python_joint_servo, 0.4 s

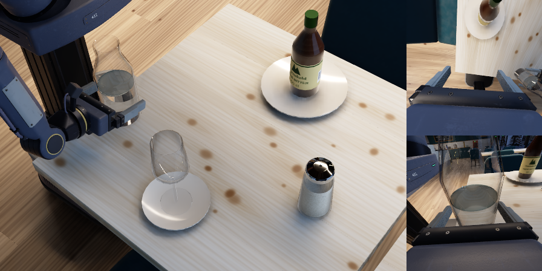R joints 41 59 -2 100 41 71 15, 360 -200 812, 1 97 -26, 100 0 0, 109. L joints -18 30 -2 84 -19 72 24, 496 132 1047, 0 0 -100, 0 -100 0, 110. Torso joints 524. Camera 1107 -783 1783, -42 47 -78, 79 61 -6
right.servo_j([0.718, 1.032, -0.028, 1.745, 0.724, 1.235, 0.264])
right.gripper.move(0.109)
left.servo_j([-0.317, 0.529, -0.033, 1.474, -0.336, 1.259, 0.411])
left.gripper.move(0.110)
torso.move(0.524)

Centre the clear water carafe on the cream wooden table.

right.servo_j([0.719, 1.032, -0.028, 1.745, 0.724, 1.235, 0.264])
right.gripper.move(0.056)
